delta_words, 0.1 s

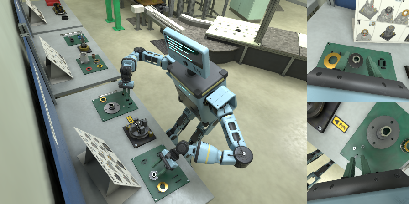R -157 1034 1144, 1 97 -24, -99 5 14, 18. L 68 1069 548, -68 64 -36, -46 1 89, 51. Base. Camera 1134, 3 69 72, 100 -5 0

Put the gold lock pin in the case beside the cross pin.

R left 17 down 7 away 50 tipaway 4 cw 9 open 3 L right 0 B500500500
